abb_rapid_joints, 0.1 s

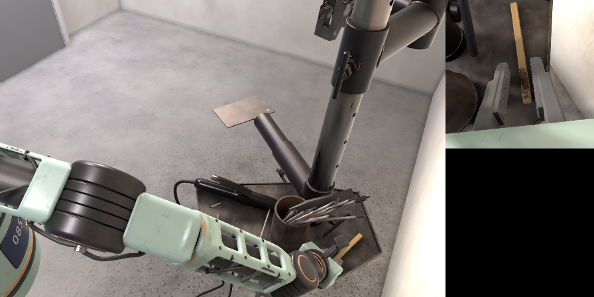R joints 33 91 25 48 56 26 67, 835 -187 44, 72 34 -61, 43 -90 -1, 23. Torso joints 383. Camera 458 -538 818, 20 69 -70, 96 -27 1
MoveAbsJ [32.9,90.7,25.0,48.1,56.5,25.6,67.1], vmax, fine, tool0;
g_MoveTo 22.7;
Set_torso [382.9];

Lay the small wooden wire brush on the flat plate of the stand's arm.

MoveAbsJ [28.6,96.2,21.3,37.1,54.8,29.5,73.3], vmax, fine, tool0;
